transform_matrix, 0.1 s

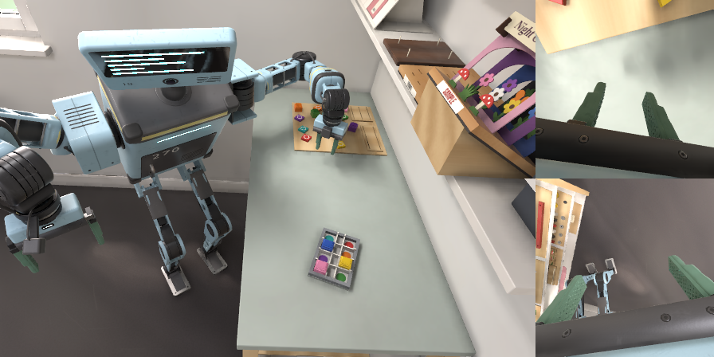R 466 -372 270, 0 0 -100, 0 -100 0, 110. L 317 484 76, 1 0 -100, 89 46 1, 50. Base. Camera 982 -276 856, -57 43 -70, 56 83 5
right matrix: 1.000 0.000 0.001 0.466 0.000 -1.000 0.001 -0.372 0.001 -0.001 -1.000 0.270; gripper: 0.110
left matrix: -0.463 0.887 0.005 0.317 0.887 0.463 0.002 0.484 -0.001 0.005 -1.000 0.076; gripper: 0.050
base: 0.000 0.000 0.000

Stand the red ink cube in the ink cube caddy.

right matrix: 1.000 0.000 0.001 0.466 0.000 -1.000 0.000 -0.372 0.001 0.000 -1.000 0.270
left matrix: -0.450 0.893 0.000 0.276 0.893 0.450 0.009 0.519 0.008 0.004 -1.000 0.075
